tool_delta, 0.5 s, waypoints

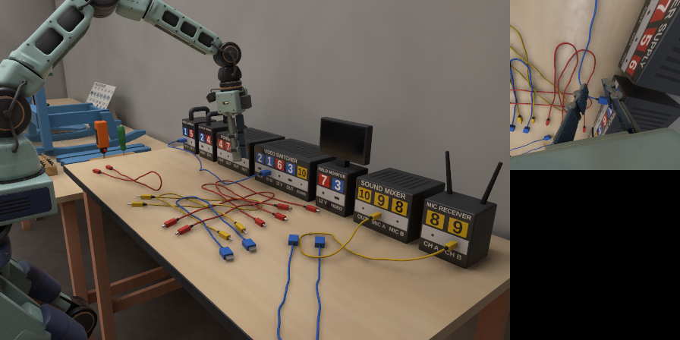R -45 313 1171, 12 99 -5, 37 0 93, 34. Base. Camera 415, 0 30 95, 100 0 0

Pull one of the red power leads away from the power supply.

R526510525504506544500 B500500500
